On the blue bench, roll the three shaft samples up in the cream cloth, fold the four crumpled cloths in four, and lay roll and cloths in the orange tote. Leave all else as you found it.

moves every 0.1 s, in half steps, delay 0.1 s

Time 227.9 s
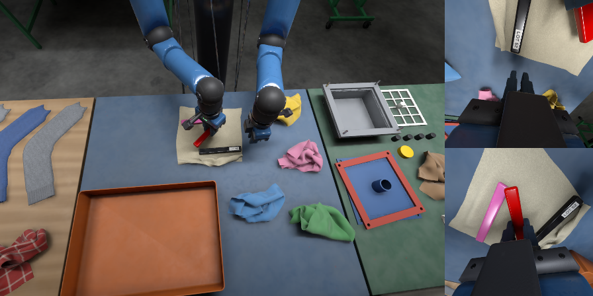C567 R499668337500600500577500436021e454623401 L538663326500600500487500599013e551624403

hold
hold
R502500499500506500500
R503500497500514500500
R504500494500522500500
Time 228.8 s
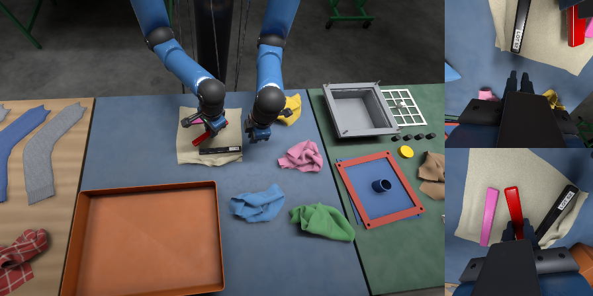C567 R500668335500600500561500421021e455623400 L538663326500600500487500599013e551624403

R506500493500532500500
R508500493500532500500
R507500491500532500500
R507500491500532500500
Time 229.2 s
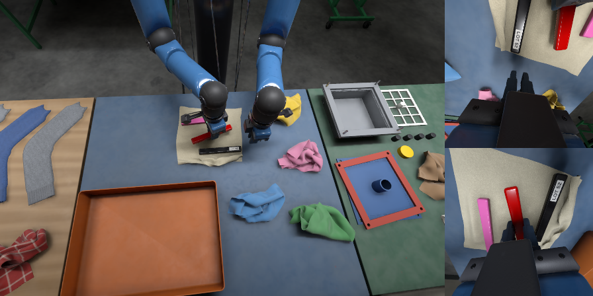C567 R502669333500600500539500408021e457623398 L538663326500600500487500599013e551624403

R507502491500532500500
R511504489500528500500
R514506488500522500500
R517508489500512500500
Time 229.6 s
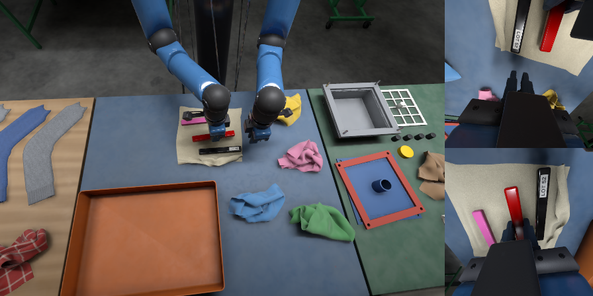C567 R504669330500600500514500401021e459622395 L538663326500600500487500599013e551624403

R518512491
R514516492
R509518494
R503516497
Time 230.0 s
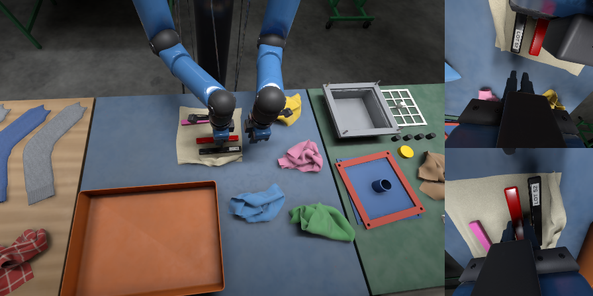C567 R507672329500600500511500401021e461621393 L538663326500600500487500599013e551624403

R500510500500500500510
R500504500500500500506
hold
R500500500
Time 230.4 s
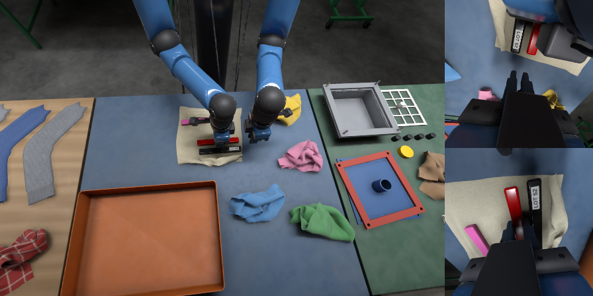C567 R508675328500600500511500401021e461621393 L538663326500600500487500599013e551624403

hold
hold
hold
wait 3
R500490500
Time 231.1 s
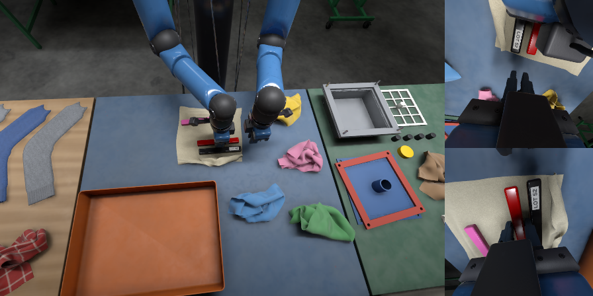C567 R508675328500600500511500401027e461621393 L538663326500600500487500599013e551624403

R500482500
R500478500
R500480500500500500515
R500488496
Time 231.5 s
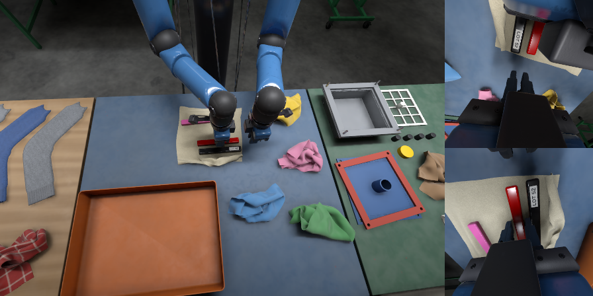C567 R508671328500600500511500401027e461621392 L538663326500600500487500599013e551624403

R503494490500500500530
R502498488
R501498487500500500524
R501498487
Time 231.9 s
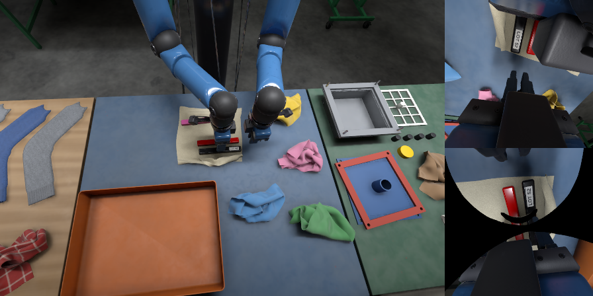C567 R508670326500600500511500401064e462620391 L538663326500600500487500599013e551624403

R502500488
hold
hold
R500498500
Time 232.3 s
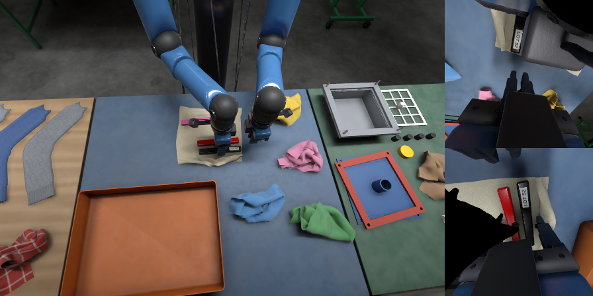C567 R508670324500600500511500401072e463620389 L538663326500600500487500599013e551624403

hold
R500500500
R500506500
R500510500
R500512500
R501514502
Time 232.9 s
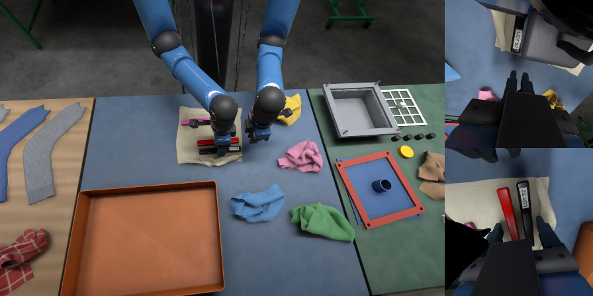C567 R508671324500600500511500401072e463620389 L538663326500600500487500599013e551624403

R501514502
R500512500
R500506500
hold
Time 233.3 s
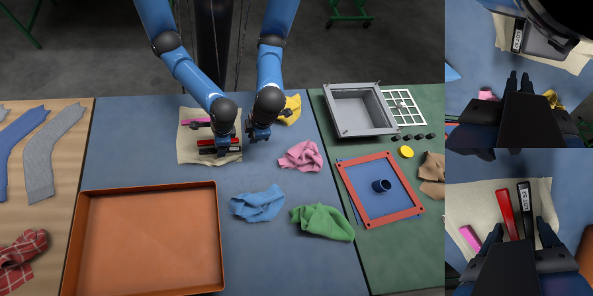C567 R508674324500600500511500401072e463620389 L538663326500600500487500599013e551624403

R500500500500500500488
hold
hold
hold
hold
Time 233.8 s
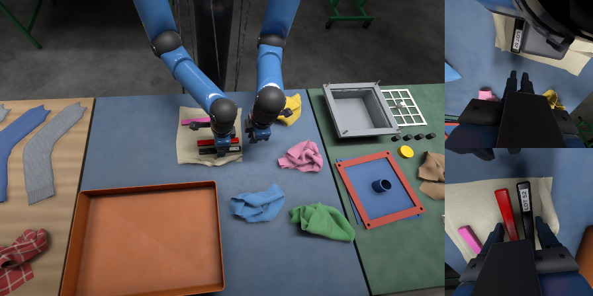C567 R508674324500600500511500401061e463620389 L538663326500600500487500599013e551624403

hold
R500500500498500501490
hold
R499500503500500500500
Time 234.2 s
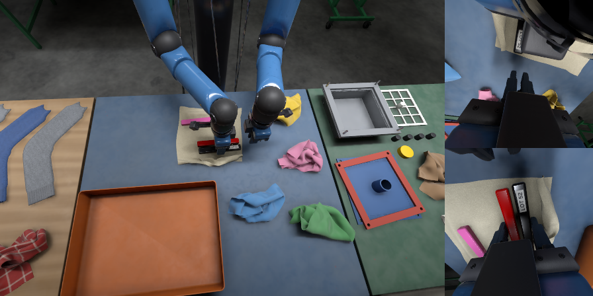C567 R508675324500600500511500401050e462620390 L538663326500600500487500599013e551624403

R499498503500500500460
R500498500500500500460
R500500500500500500460
R500500500500500500460
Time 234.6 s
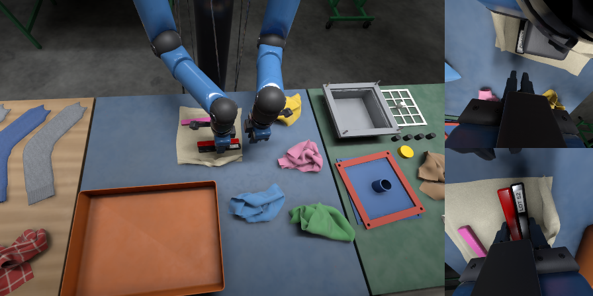C567 R508674324500600500511500401042e462620390 L538663326500600500487500599013e551624403

R500498500500500500460
hold
hold
R500500500
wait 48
R497494503
R494490507
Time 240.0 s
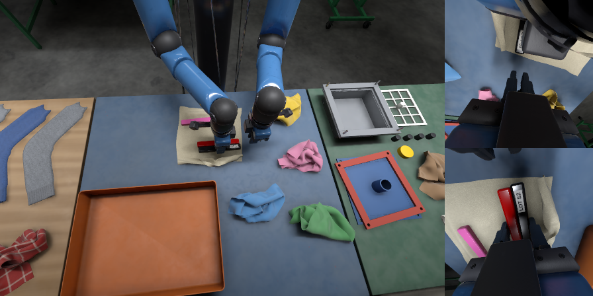C567 R508674324500600500511500401042e462620390 L538663326500600500487500599013e551624403

R486494514
R478498522
R475498525500498500500
R475498523
